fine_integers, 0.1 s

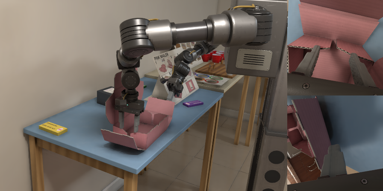R 373 -158 79, 19 70 -69, -18 -67 -72, 0. L 485 194 83, -1 1 -100, 97 -26 -1, 56. Base. Camera 203 1336 629, 18 -93 -33, -98 -21 5
37340,-15781,7861,-23170,3026,-1335,0,48455,19446,8268,-24806,-19105,66,5607,0,0,0

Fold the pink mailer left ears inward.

37495,-15616,7752,-23169,3055,-1321,0,48496,19521,7560,-24769,-19065,168,5664,-13,-1,4
